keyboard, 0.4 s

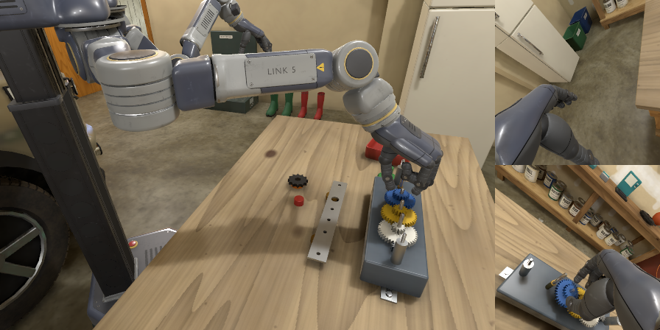R 262 323 420, 3 100 0, 92 -3 -40, 14, tips 15 27 124, 15 67 126, 7 43 73, -10 41 63, -22 40 57. L 13 243 1108, 0 100 0, -95 0 -32, 96, tips 15 12 123, 21 -106 124, 4 -106 125, -13 -107 122, -28 -104 102. Base. Camera 429, -3 53 85, 100 5 0

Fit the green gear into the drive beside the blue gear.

R> d8 r46 w22 q4 x6 thumb 1 3 0 index 0 -4 -1 ring 0 0 2 little 0 -1 1
